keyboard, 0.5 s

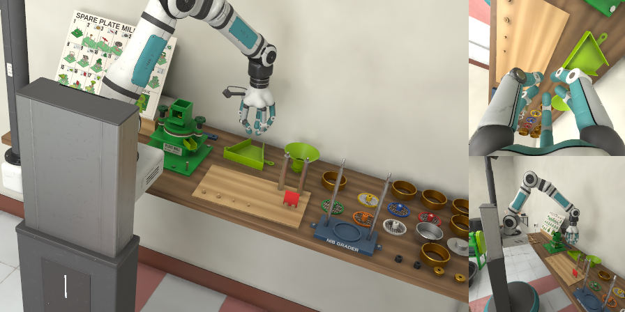R 189 922 1641, 7 100 -4, 77 -3 64, 30, tips 0 -23 147, 22 -7 147, 14 19 147, -14 18 147, -22 -7 146. Base. Camera 1119, 7 53 84, 99 -13 0

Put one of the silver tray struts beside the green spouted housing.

> d94 f13 s47 i2 j4 x1
